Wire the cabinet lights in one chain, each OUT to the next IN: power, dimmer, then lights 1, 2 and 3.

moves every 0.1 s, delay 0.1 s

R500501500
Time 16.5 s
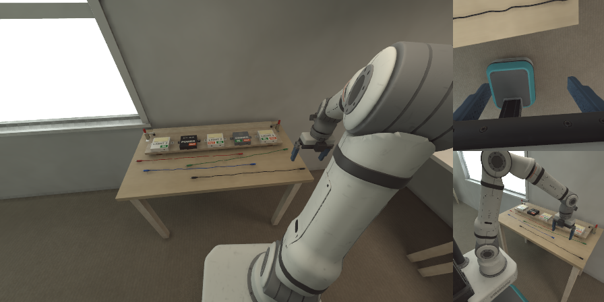C545 R587625362500600500600500503110e552521289

B500500503
B500500510
B500500522
B500500535
R499501500 B500500549
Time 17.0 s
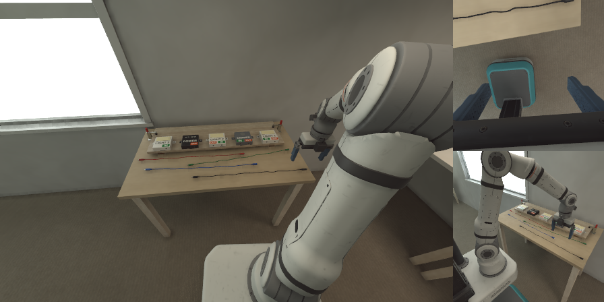C545 R587625362500600500600500503110e552521289

B500501562
R499501500 B500501574
R499501500 B501501584
B501502594
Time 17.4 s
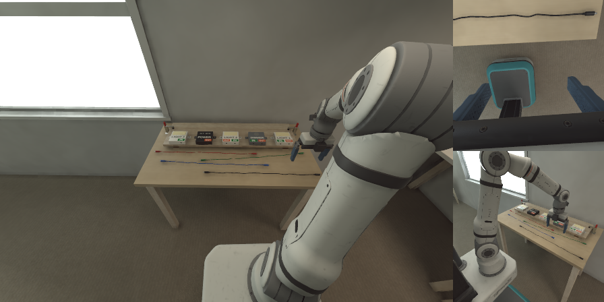C545 R586625362500600500600500503110e552521289

R499501501 B500502602
B500503607
R500500499 B501505610
R498501502500499500500 B501506611
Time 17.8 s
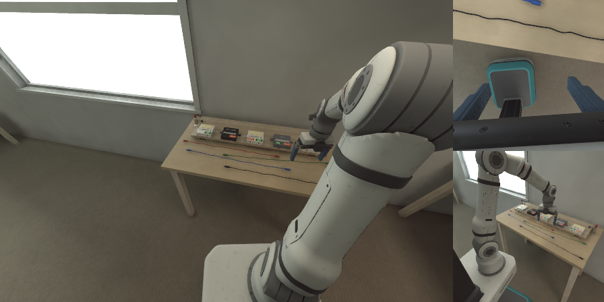C544 R586624363500600500600500503110e552521289

B498504613
B500508609
B503512599
B501508591
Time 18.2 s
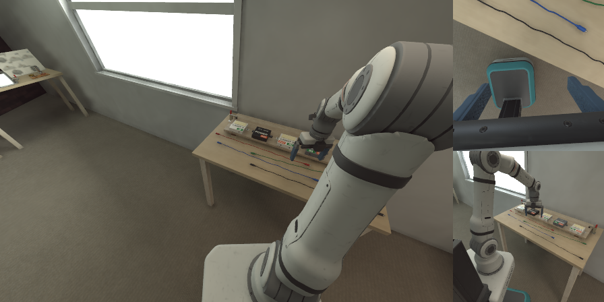C545 R586624363500600500600500504110e553521289

B500509589
B503514574
R495503504 B502513566
B502512561
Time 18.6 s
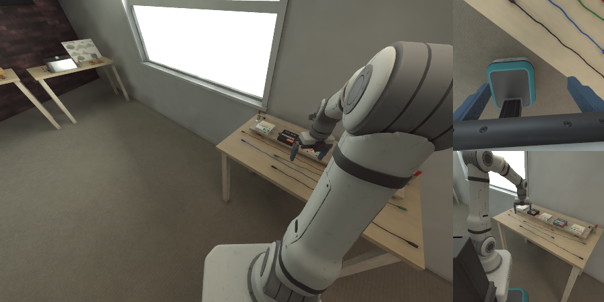C545 R587625362500600500600500504110e554521288

R503500497 B503515546
B502515533
R502501499500501500500 B501515524
B503516510
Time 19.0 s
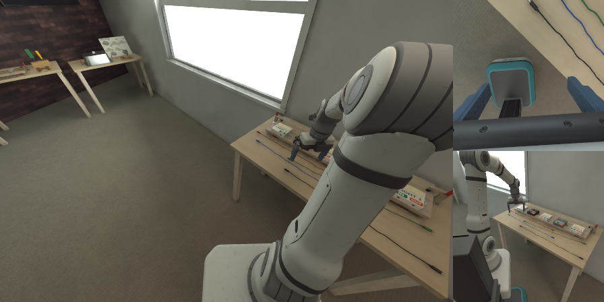C544 R586625362500600500600500504110e552521289

R500501501 B507516498
B515516485
B524515467
B532513448
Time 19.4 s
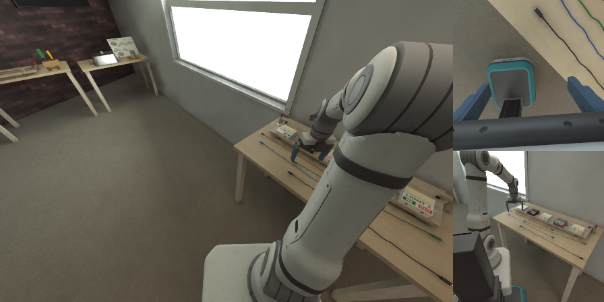C544 R587624362500600500600500503110e552521289

B538512432
R501501500 B543510419
B547508411
R501502500 B549506407
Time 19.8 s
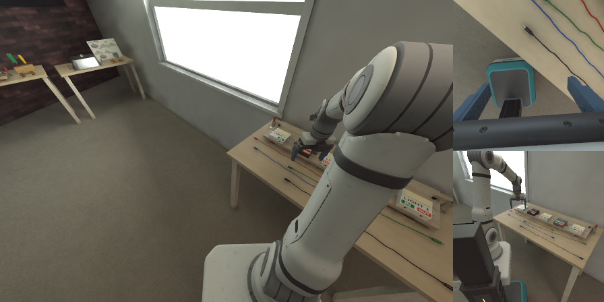C544 R587624362500600500600500503110e551521287

R501502500 B548504405
B544502407
B540500414
B534498424
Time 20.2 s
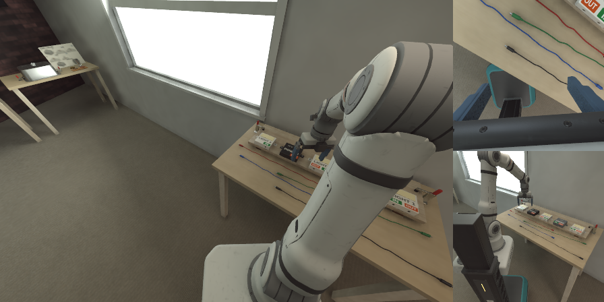C545 R587625362500600500600500503110e551521287

B527496438
B518496453
B508494472
R499500500
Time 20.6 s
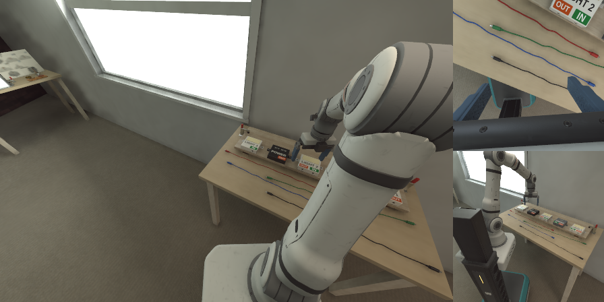C545 R587625362500600500600500503110e552521289

hold
hold
hold
hold
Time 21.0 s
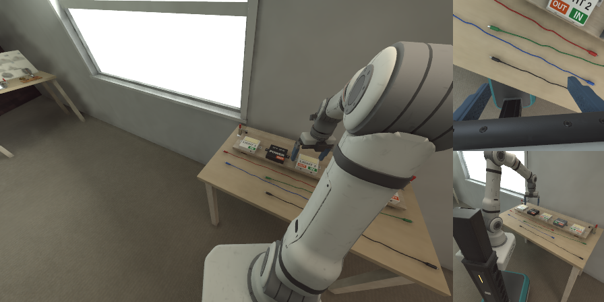C545 R587625362500600500600500503110e552521289

hold
hold
hold
hold
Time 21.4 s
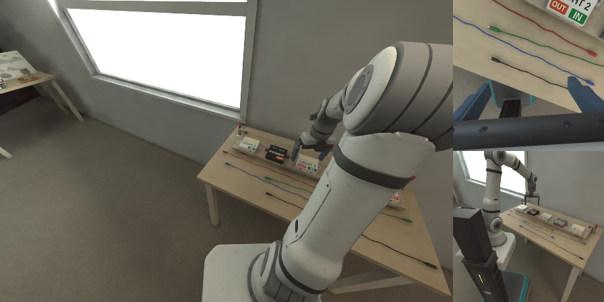C545 R587624362500600500600500503110e552521289

R493511499500493500460 B500500500
R485523498500484500460
R476537498500475500460
R470545495500469500460
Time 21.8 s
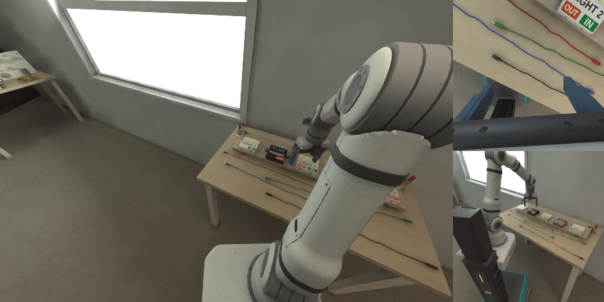C545 R583631362500600500598500519094e551521290

R467549494500465500460
R467551495500464500460
R467552495500464500460
R467550495500466500462
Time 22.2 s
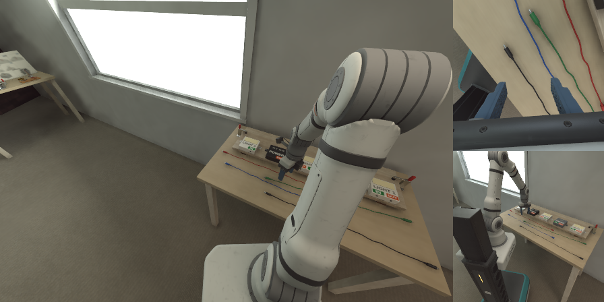C545 R569653360500600500575500566058e551524299

R470545496501473500500
R476539497501481501500
R484528497500490501500
R490518498
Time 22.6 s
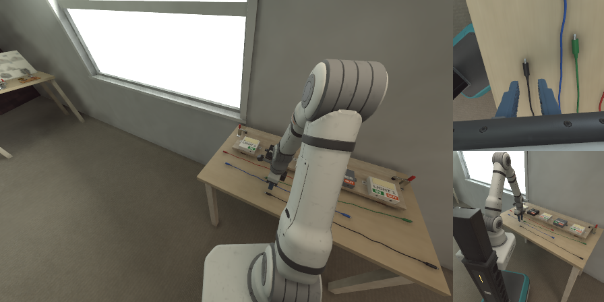C545 R557671358500600500547500588024e549531313

R495508499
hold
hold
R504511499
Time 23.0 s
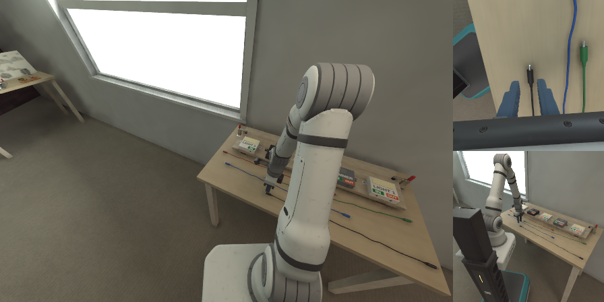C545 R555674358500600500546500589024e548533317

R507521499
R507524499
R504520499
R502514499
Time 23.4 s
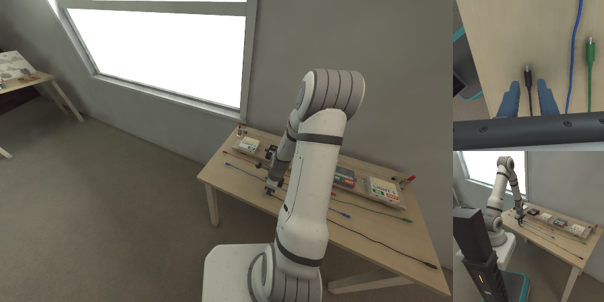C545 R557682357500600500546500589024e550537322

R501509499
R500505500
hold
hold
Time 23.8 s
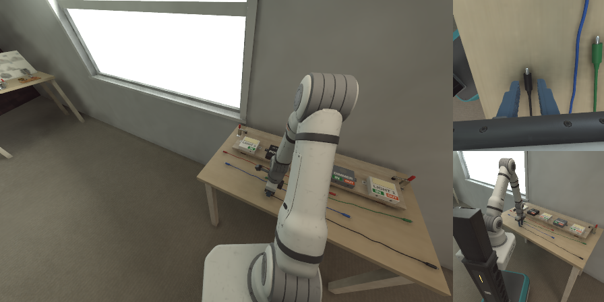C545 R558685357500600500546500589024e552540326

hold
R500502500
R500503500
R500504500
R500505500
R500505500
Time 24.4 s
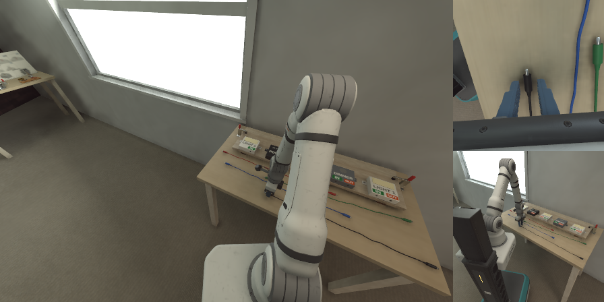C545 R558686357500600500546500589024e552540326

R500505500
R500505499
R500505499
R500505500
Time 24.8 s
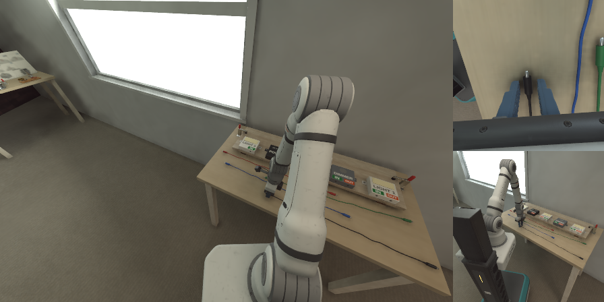C545 R558688357500600500546500589024e552541328

R500505500
R500501500
hold
hold
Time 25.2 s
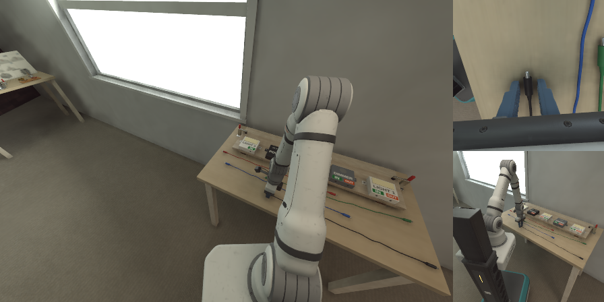C545 R558688357500600500546500589024e552542328

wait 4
R500500500500500500475
hold
hold
hold
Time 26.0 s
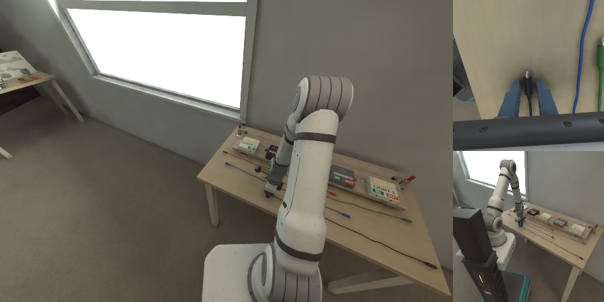C545 R558688357500600500546500589018e552542328

hold
hold
R500499500
R500488501
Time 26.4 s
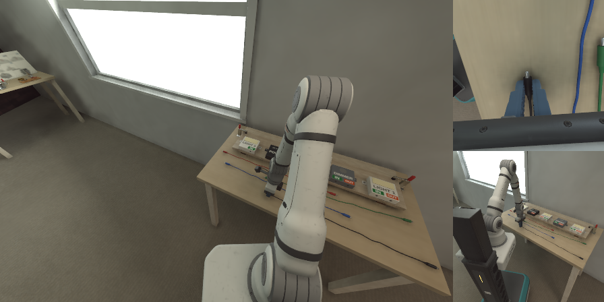C545 R558688357500600500546500589010e552542328

R501478504500503500500
R503475509500516500500
R506477515500531500500
R508480521500539500500
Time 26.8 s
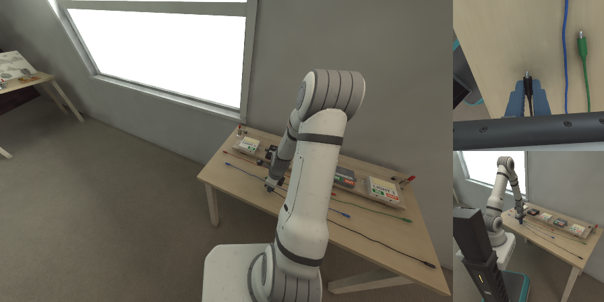C545 R559679360500600500560500580010e551537323

R509483524500541500500
R509488526500541500500
R509492527500541500500
R510496528500541500500
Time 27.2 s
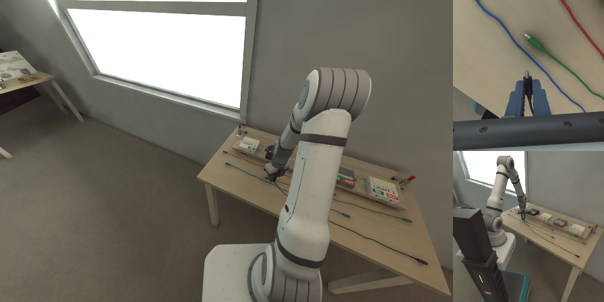C545 R562672370500600500595500531010e551536320

R511499529500541500500
R511502529500541500500
R511504529501539500500
R513508531501526500500
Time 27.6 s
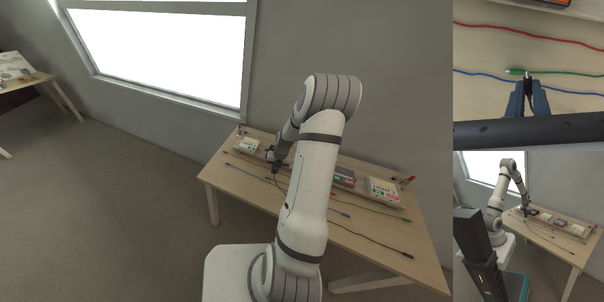C545 R567671383500600499596500470010e553540326

R515512532500512500500
R513512525500504500500
R508509516
R504504507
